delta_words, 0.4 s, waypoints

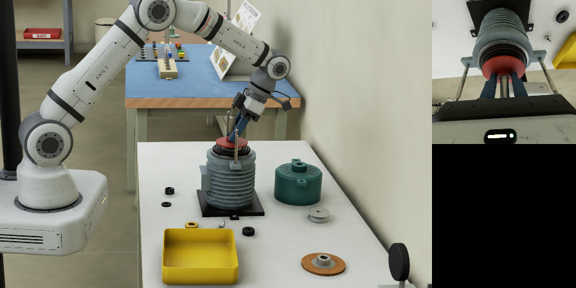R 63 609 1859, -46 88 -5, 11 0 -99, 29. Base. Camera 1531, 1 32 95, 100 -3 0

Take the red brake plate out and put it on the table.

R left 6 up 138 away 12 ccw 3 close 12 B500500500
